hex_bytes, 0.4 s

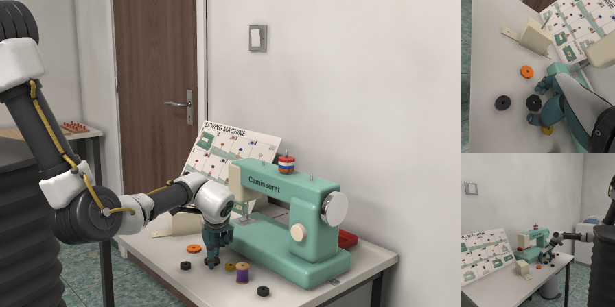R -45 543 1051, 0 100 1, 2 -1 100, 55, tips 15 12 124, 24 82 126, 6 82 126, -10 40 65, -22 40 58. Base. Camera 559, 0 24 97, 100 -1 0

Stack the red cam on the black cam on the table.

7F68017368008008006DB8008008008008008008008008008008008008067EF818800800800
